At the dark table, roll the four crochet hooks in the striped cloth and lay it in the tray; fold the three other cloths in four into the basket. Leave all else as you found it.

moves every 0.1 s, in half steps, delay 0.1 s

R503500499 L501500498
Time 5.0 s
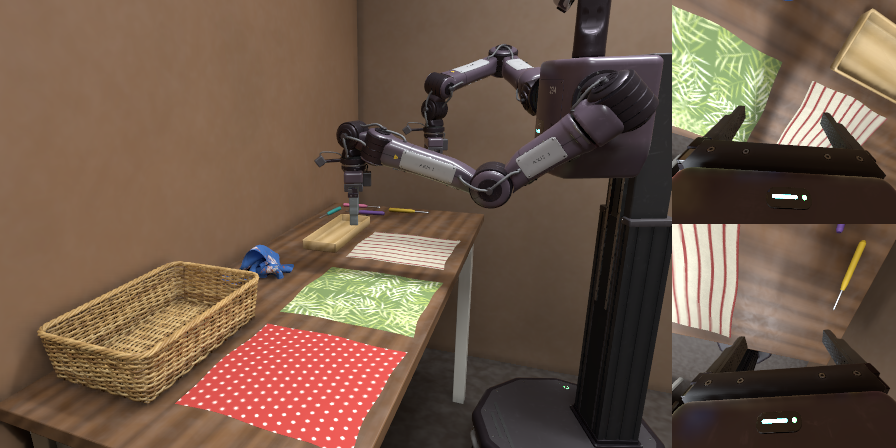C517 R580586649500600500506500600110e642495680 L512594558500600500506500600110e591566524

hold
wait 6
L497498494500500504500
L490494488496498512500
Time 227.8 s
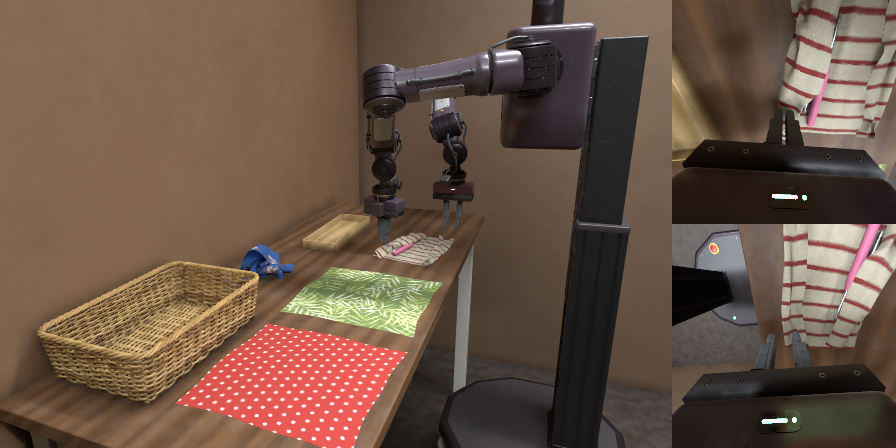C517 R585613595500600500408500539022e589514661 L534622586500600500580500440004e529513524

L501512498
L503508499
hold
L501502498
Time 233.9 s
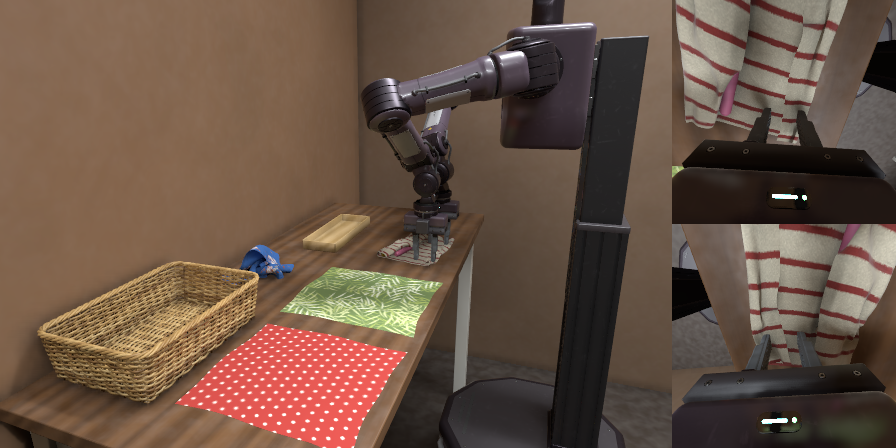C517 R576627599500600500408500539037e591521661 L560627565500600500592500461037e528520510

hold
hold
hold
R503502499500500500495 L503502499500500500495
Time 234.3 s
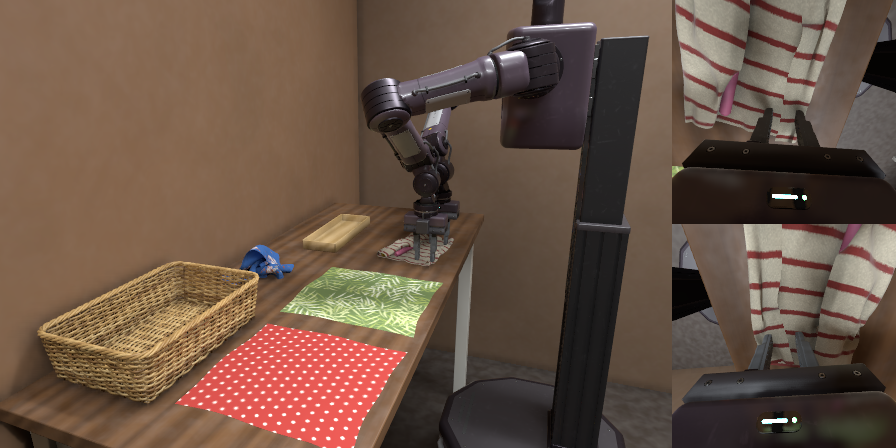C517 R576627599500600500408500539032e591521661 L560627565500600500592500461032e528520510

hold
R505500498500500500495 L505502498500500500495
R508500497 L508502497
R508502497502500501495 L508502497500500500495
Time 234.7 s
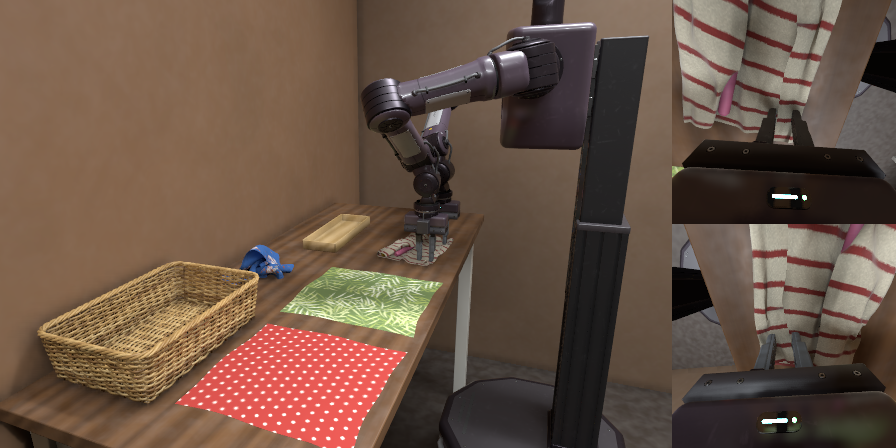C517 R577627599500600500408500539022e591521662 L561627565500600500592500461022e528520510

R506502497 L506502497
R506502497500500500495 L506502497500500500495
R506502497 L508502497
R507502499500500500496 L508502497499500502497
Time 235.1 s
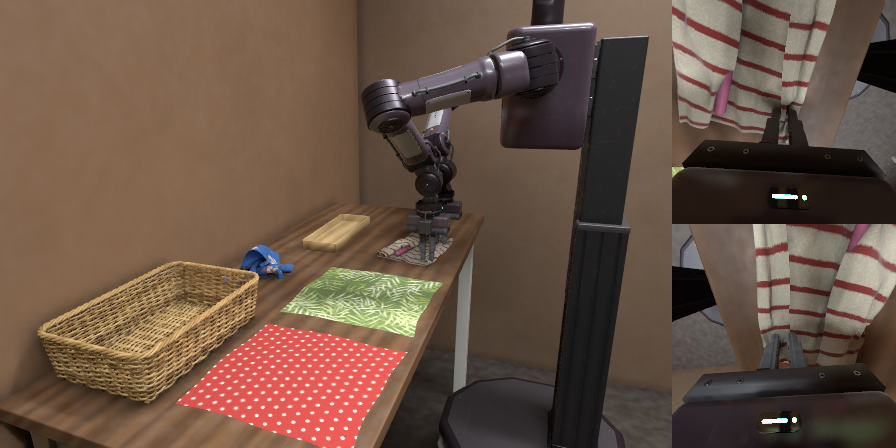C517 R578627598500600500408500539012e591521661 L562627564500600500592500461012e528520510

R508500497 L508502497
R508502497500500500497 L506502497500500500497
R506502497 L509502496
R508502497 L509502496
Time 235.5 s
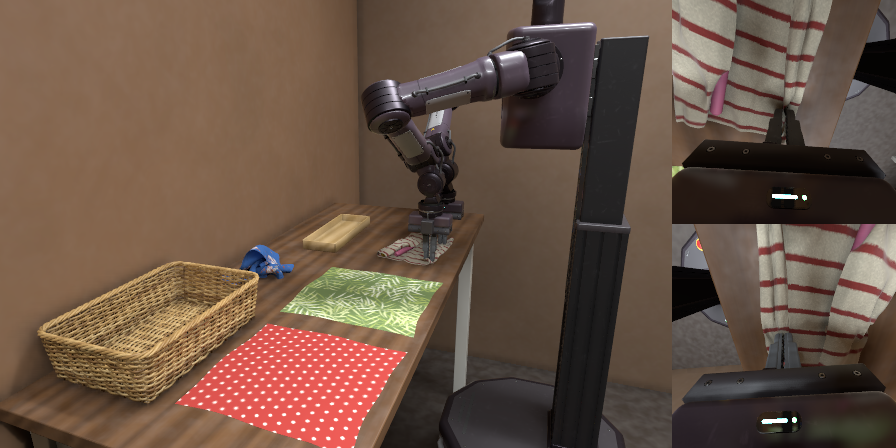C517 R579627598500600500408500539002e591521661 L563627564500600500592500461005e528521510

R508502497
R505504498500500500497 L503502499
L503502499
hold
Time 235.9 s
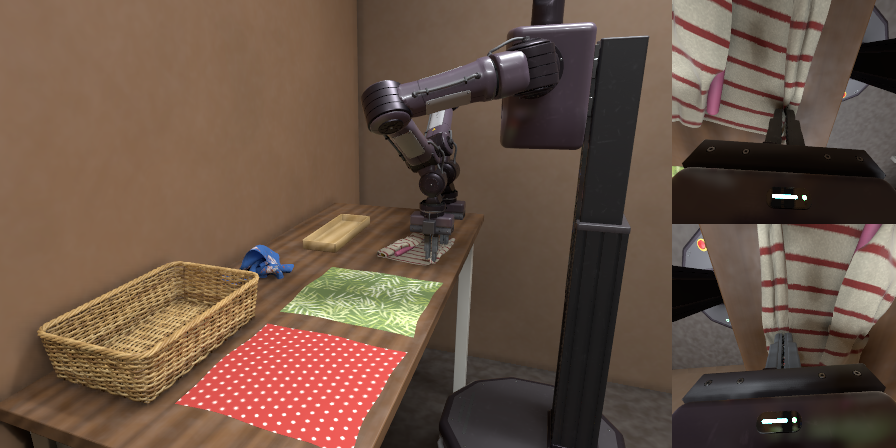C517 R580627598500600500408500539002e591522661 L564627563500600500592500461005e528521510

R503502499500500500504
hold
hold
hold
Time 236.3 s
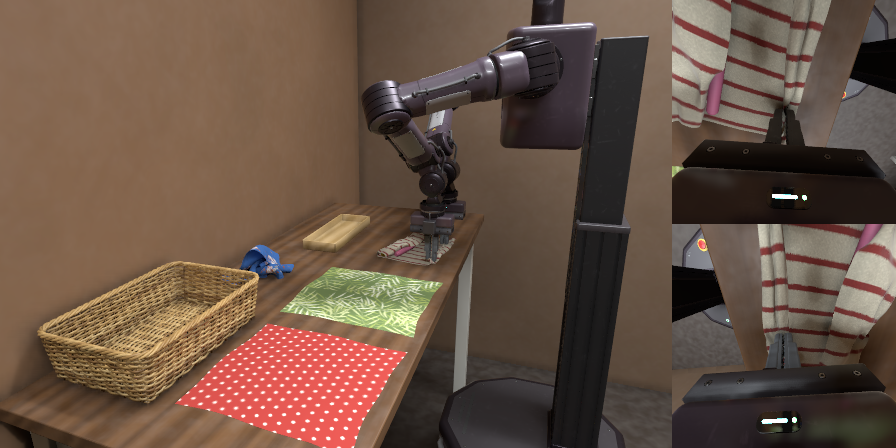C517 R580627598500600500408500539002e591522661 L564627563500600500592500461005e528521510

hold
hold
R502498501e496492498 L501498498
R502494501 L501492498
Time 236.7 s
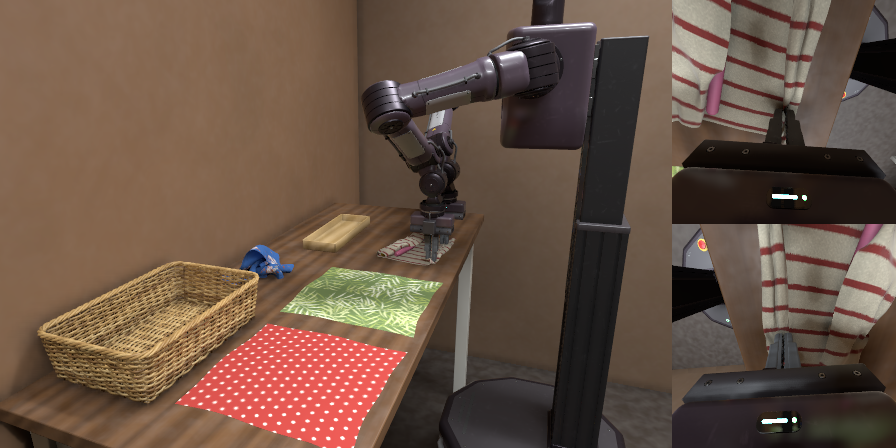C517 R580627598500600500408500539002e591522661 L564627563500600500592500461005e528521510

R501488498 L500484500
R501480498 L503480499e496482503
R502478501 L503480499
R502480501 L500480500
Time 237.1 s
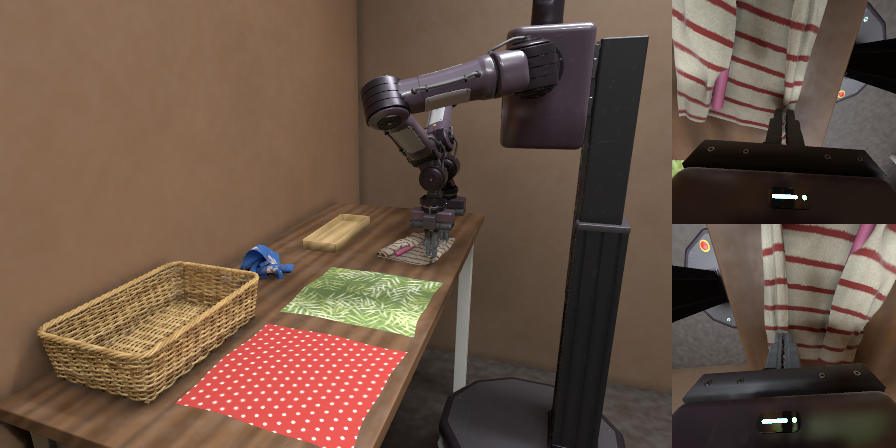C517 R580623598500600500408500539002e591519662 L564623563500600500592500461005e528518510

R501484498 L500484500
R500488500 L500488500
L503494499
hold
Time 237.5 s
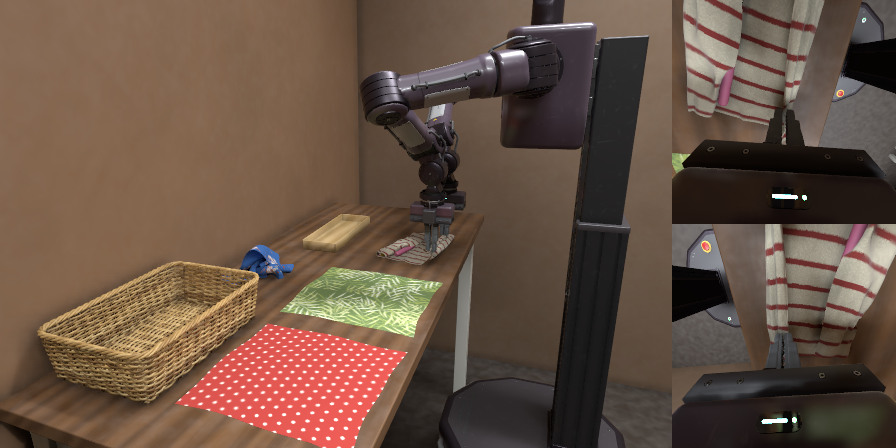C517 R580620598500600500408500539002e591517662 L564620563500600500592500461005e527516510

hold
hold
R506496497 L503496499500502500500
R512488495499502502500 L503488499502502501500
R518480491497504501500 L504478500503504499500
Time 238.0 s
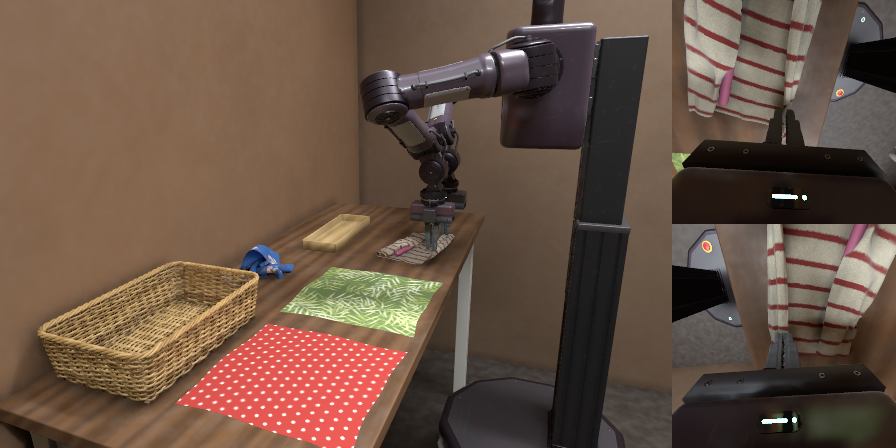C517 R581619597500600500408500539002e591517662 L564619563500600500592500460005e527516510

R523472490497506501500 L504470500503506499500
R521468490497506501500 L502466501503506499500
R515466492497506501500 L498464504503506499500
R503466499499506502500 L492464507503506499500
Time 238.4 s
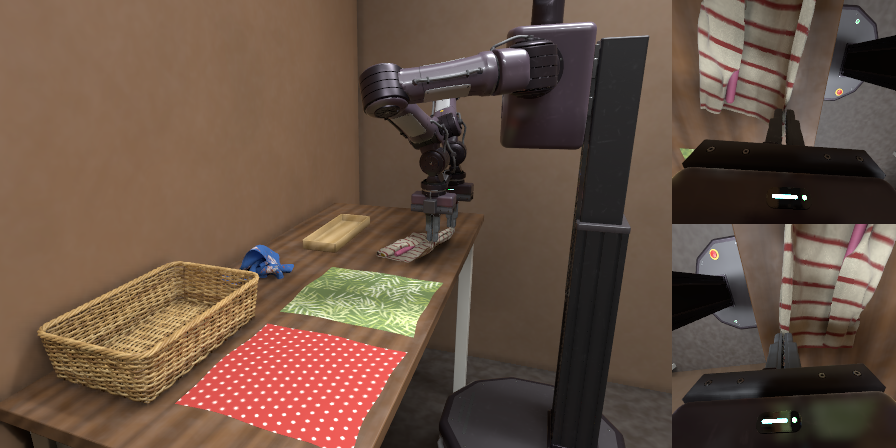C517 R585612595499600497410500543002e592515664 L565612564501600502590500457005e527512507

R492468507499508502500 L485466512501506498500
R482468513500508500500e507470513 L477468515500506500500
R475470518500508500500 L473470517500508500500
R470474518500506500500 L470472518500508500500
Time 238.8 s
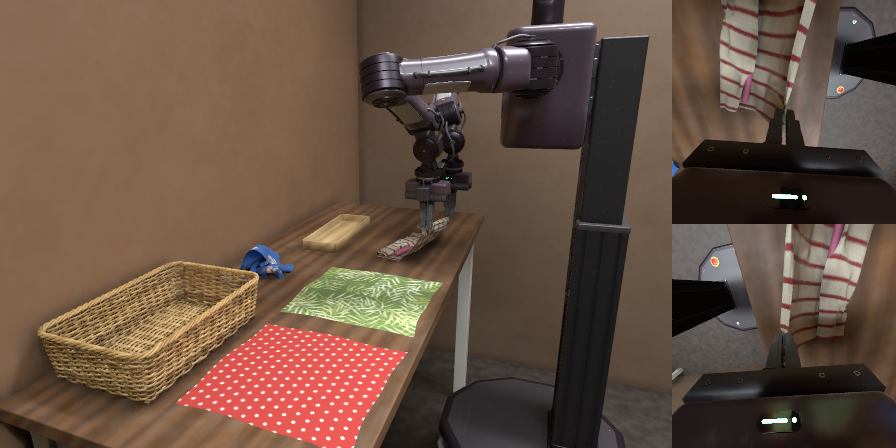C517 R582604597498600497412500548002e594510666 L560604566501600503588500452005e526507506

R468478517500506500500 L467476519500506500500e499474506
R467480519500506500500 L467480521500506500500
R467484521500506500500 L467482521500506500500
R466488523 L464486522
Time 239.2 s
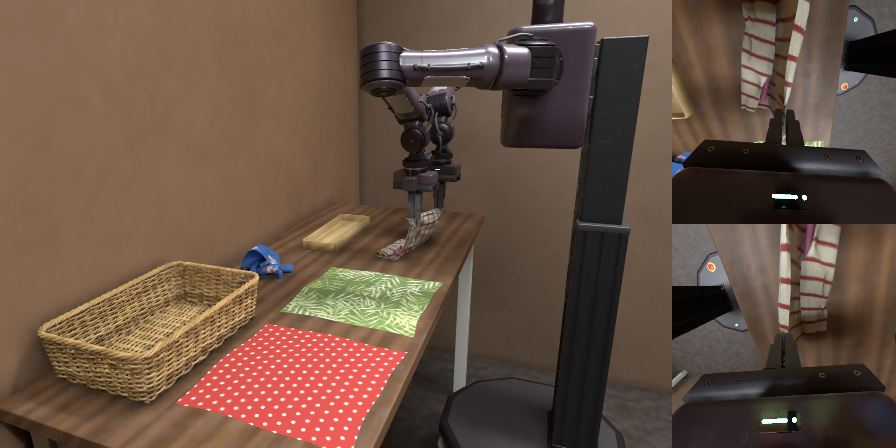C517 R575599602498600497415500552002e596505669 L553598571502600503585500448005e526502506

R465492524500504500500 L460490524502502501500
R463494524 L462494525
R463496524 L463498524499502502500
R464502522 L464502522
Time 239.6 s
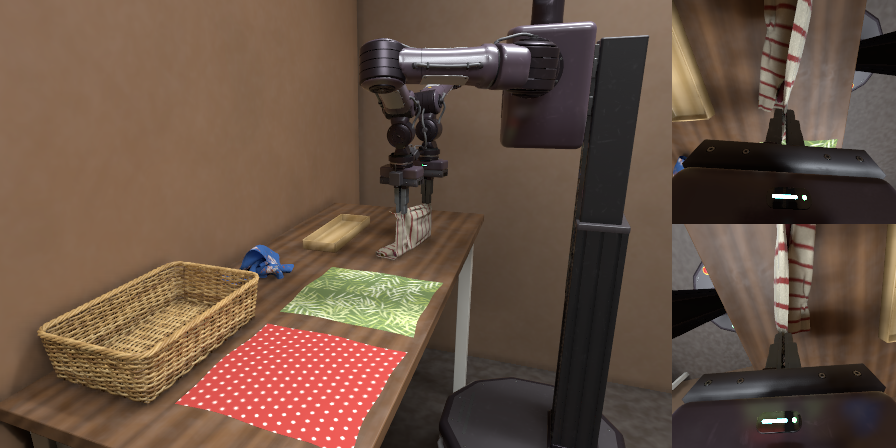C517 R567597607498600497416501554002e598503671 L544596577502600503584500446005e526500508

R467504519 L467504521
R477504515e498490499 L477504515
R486504511e498490499 L484504510
Re500502500
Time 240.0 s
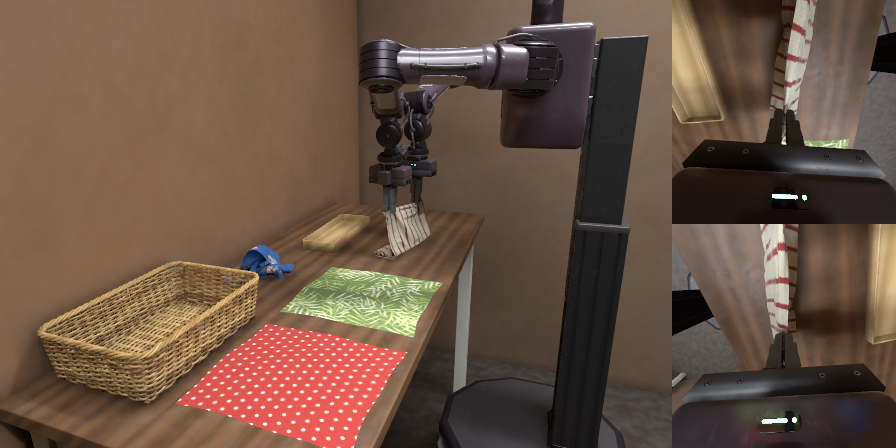C517 R560598612498600497416500554002e598502671 L537597581502600503584500446005e526500512

R500502500 Le501496503
hold
hold
hold
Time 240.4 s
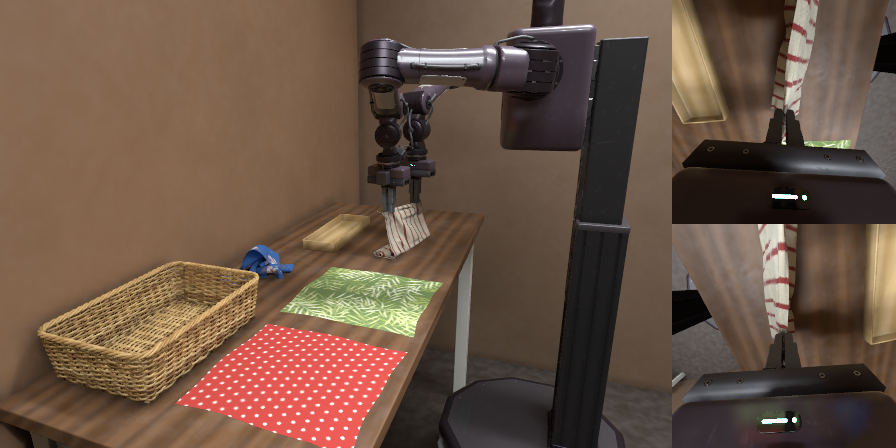C517 R559598612498600497416500554002e598503671 L537597581502600503584500446005e527500512

hold
hold
hold
hold
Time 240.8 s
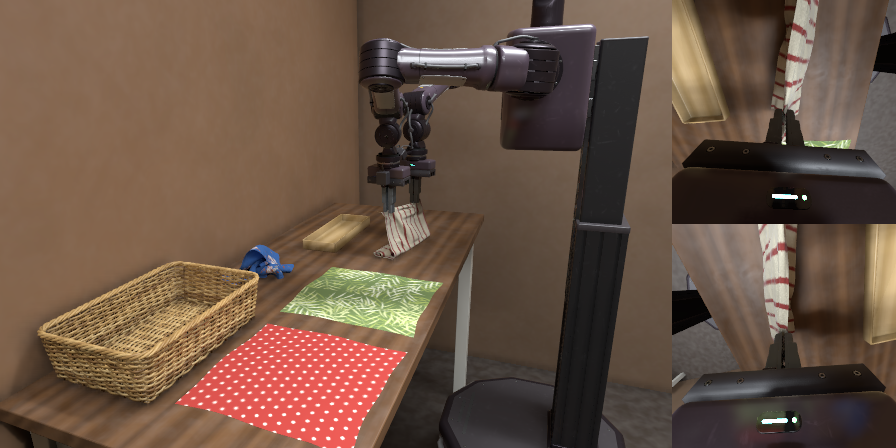C517 R559598612498600497416500554002e598503671 L537597581502600503584500446005e527500512

hold
hold
hold
hold
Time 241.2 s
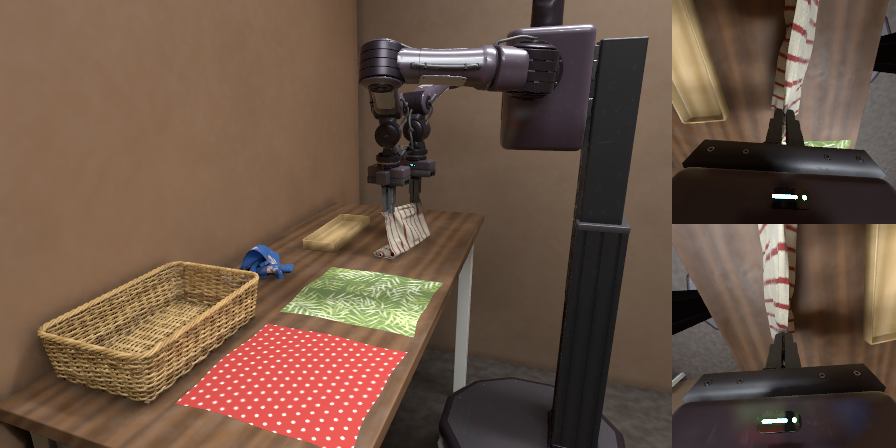C517 R559598612498600497416500554002e598503671 L537597581502600503584500446005e527500512

hold
hold
hold
R496502503 L495504502501500498500
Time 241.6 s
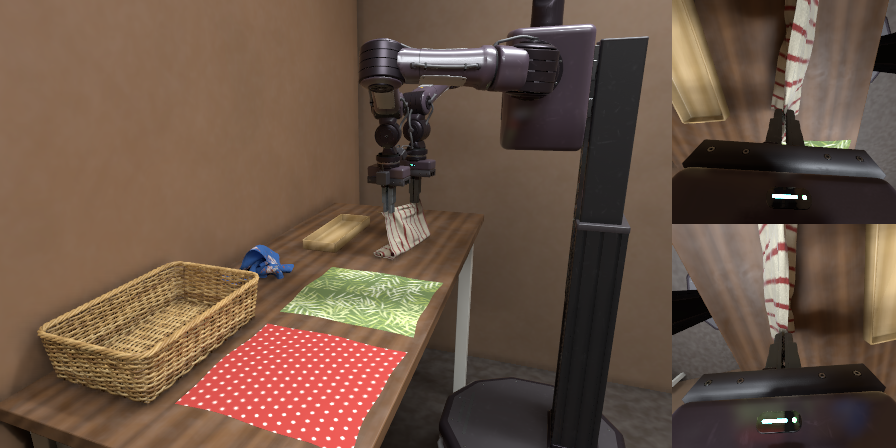C517 R559598612498600497416500554002e598503671 L537597581502600503584500446005e527500512

R490506506 L488508505
R480510512498502499500 L481512510501500498500
R473512517496502500500 L476516517502500496500
R469514520494500499500 L472520519501500494500
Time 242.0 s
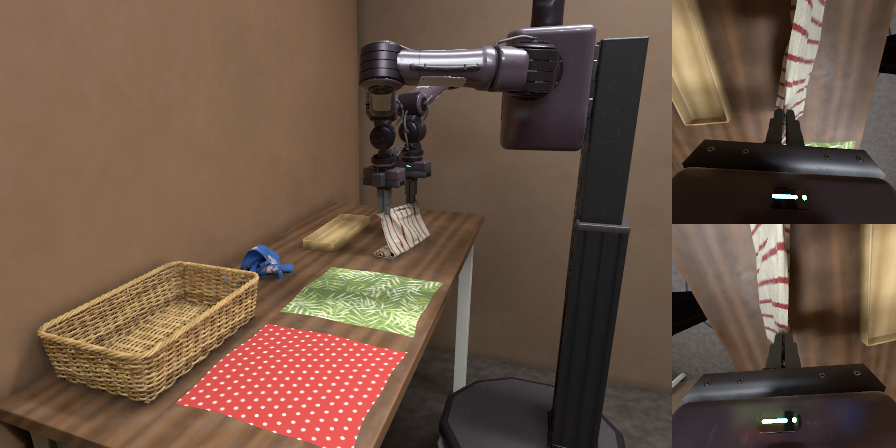C517 R555599614498600495416501555002e598503671 L533599584504600503584499446005e527501514

R469518520494500499500e498504499 L470522518501500494500
R470522518494500499500e497506496 L470524518501500494500
R473524517494500499500e491510495 L474528516501500494500
R476530517495500497500 L477530515501500494500
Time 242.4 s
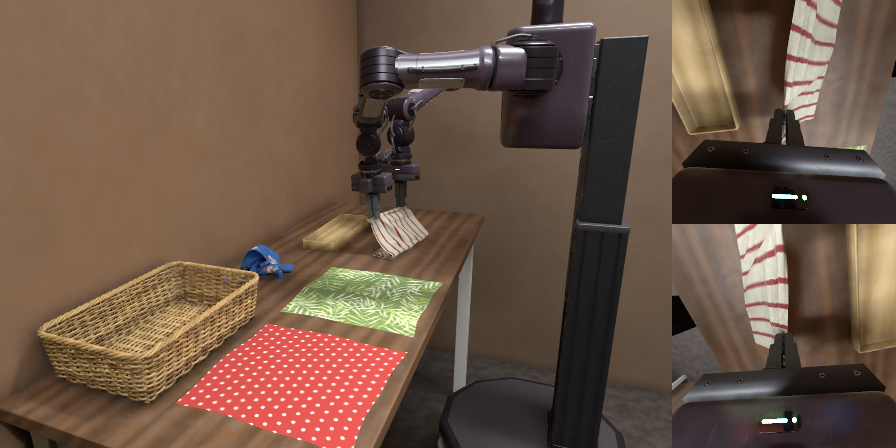C517 R549603618500600491416505554002e598504671 L527604588509600504584495446005e527503518

R477532515493500496500 L477532513501500494500
R478534511493500496500 L480534512499500493500
R481536510495502497500 L483536511499498493500
R484538510495502497500 L486538509498498495500
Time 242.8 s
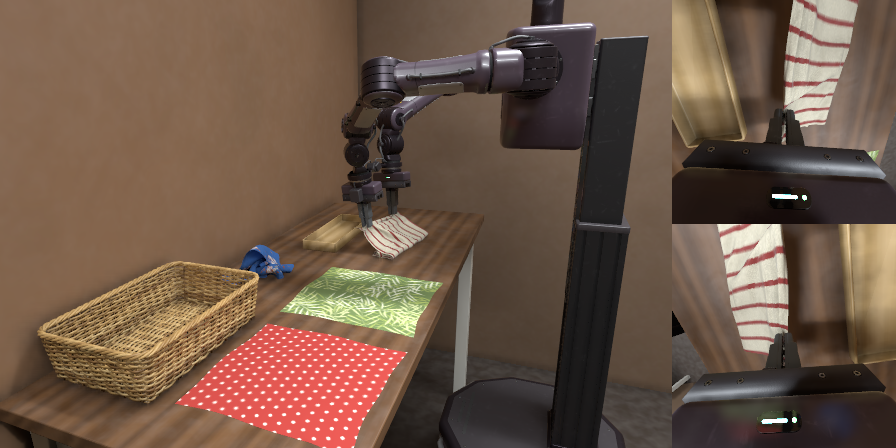C517 R543610621503599486416510554002e596508669 L522611591515599503583489446005e528508523

R486538511494500495500 L487538507498500495500
R489538508496500495500 L490536506498500495500
R491536504496500495500 L492536503498500495500
R494528503 L495528502497500496500
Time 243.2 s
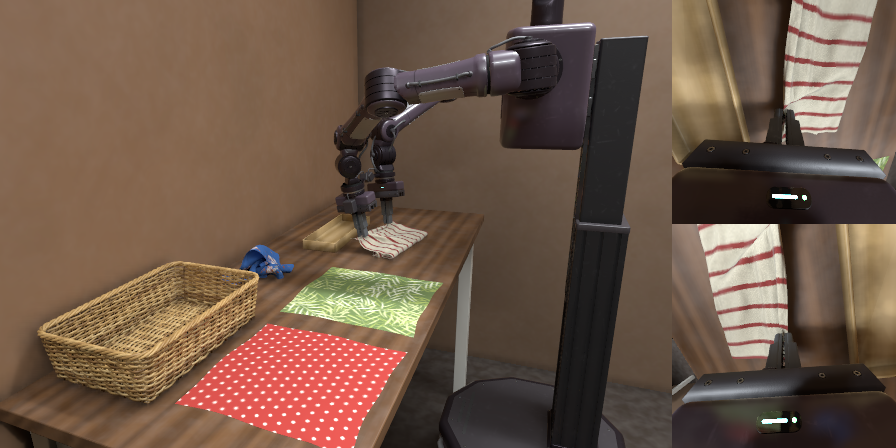C517 R540619624506598482417515554002e594513666 L519619593519598502583485446004e530514530

R498518504499500497500 L499518502
R500508500
L501502498500500500497
R503502499
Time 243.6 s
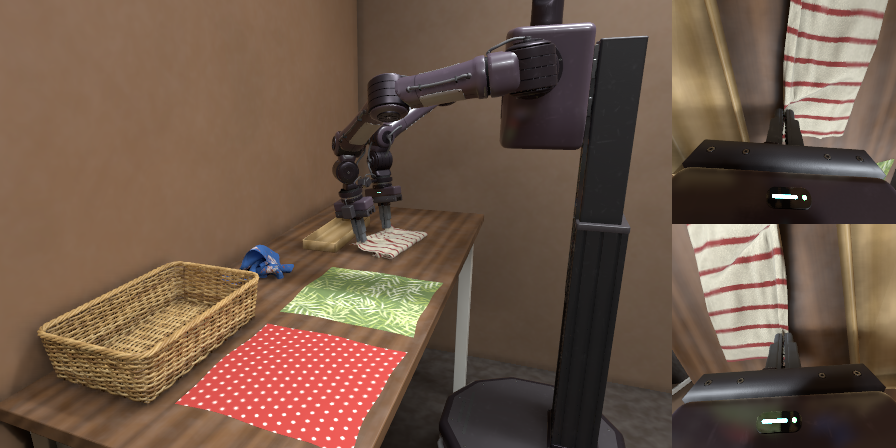C517 R539622624508598480417517553002e592516664 L518622593521598501583483446004e532517534

hold
hold
hold
hold
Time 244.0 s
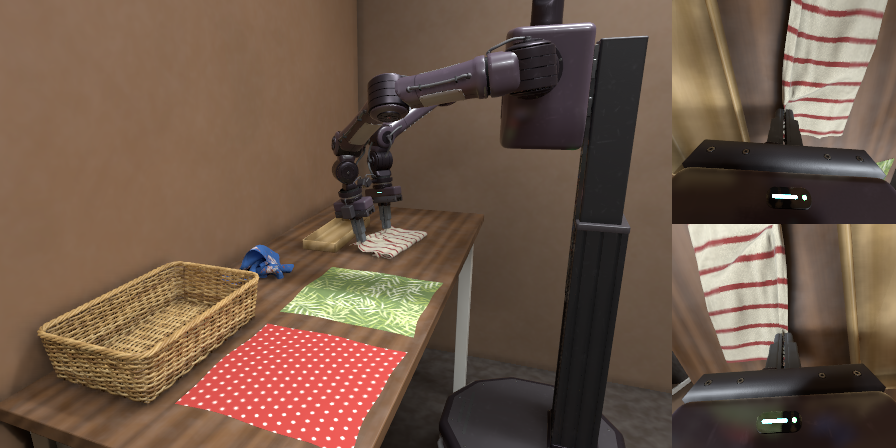C517 R539622624508598481417517553002e592516664 L518622593521598501583483446002e532517534

L501502498500500500504
hold
hold
hold
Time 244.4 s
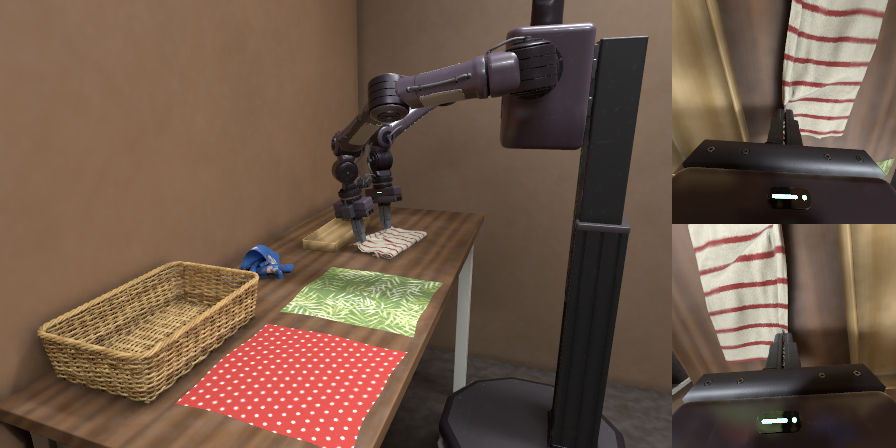C517 R539622624508598481417517553002e592516664 L518622593521598501583483446002e532517534

R501506498 L504506497
R501512498500500500510 L503512499500500500510
R500516500500500500505 L500514500500500500505
R499516502500500500512 L499514502
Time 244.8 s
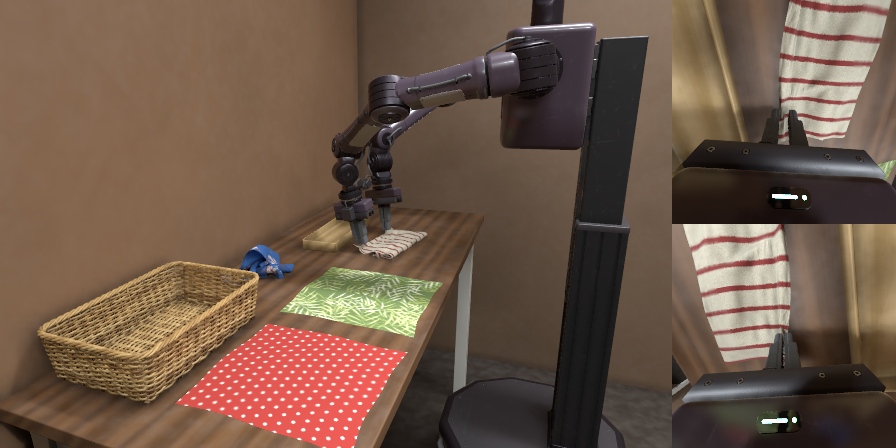C517 R539624624508598480417518553002e592516663 L518624593521598501583483446012e532518535

R496510503 L495510502
R495500502499500502514 L494502503500500500511
R495486502501500503500 L496486503501500503500
R498474499503500504519 L501474498503500504528
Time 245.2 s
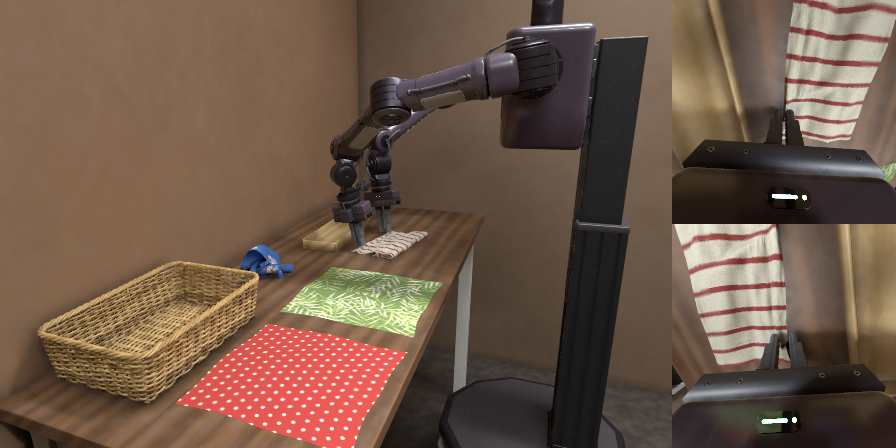C517 R538625625508598480417517553021e591518662 L517625594521598501583483446004e534519537

R511470488503502506500 L512470490503500506500
R523472478505502507512e515480519 L525472486505502507530e481472454
R531480466505502507500e516484517 L539480482505502507500
R537490459504502509511e513496514 L546490477506502505513
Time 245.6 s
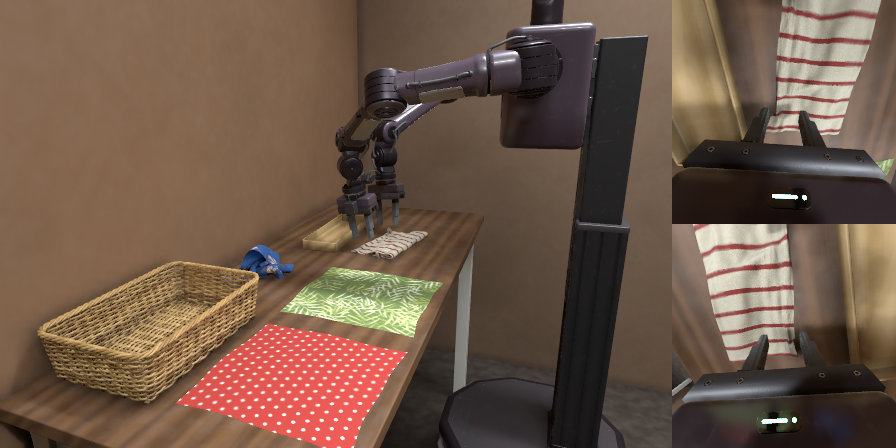C517 R541618622503599483417512555045e594514666 L520618592516599504583489445044e530514529

R542496454504504509500e512502511 L550494474506504505500
R540494453503504508512 L550494474507504508512
R542494454503504506500 L551494475505504507500
R540494458503502506506 L549494476506504505506
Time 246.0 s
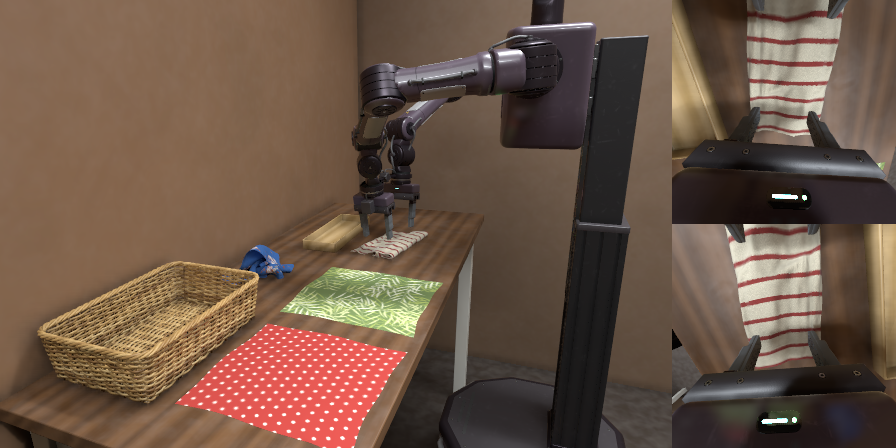C517 R549617612496599486418505557068e597513669 L531617586511599508582496443068e527512517

R532496465503502506500 L540496480504502505500
R523498474503502504500 L530498486503502504500
R512500486501500503500 L517500493
hold
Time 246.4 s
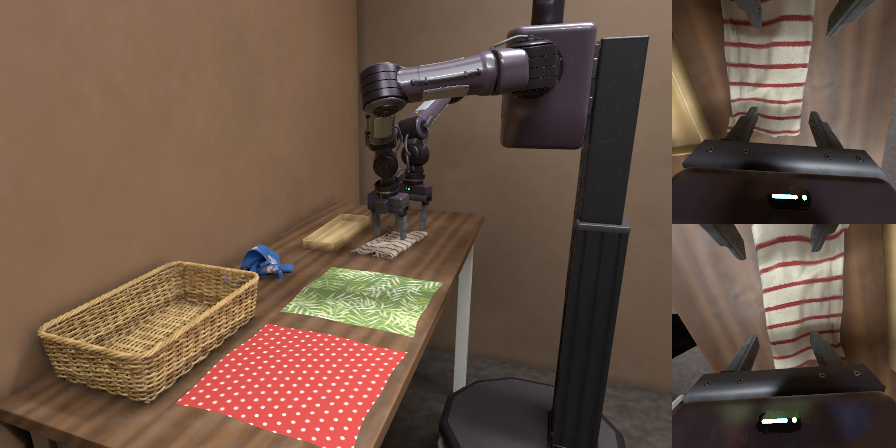C517 R555615605492599489419500559074e597514669 L539615583508599511581500441074e527512511

hold
R503502499
R503502499
R503510499 L501508498
R503518499 L501518498
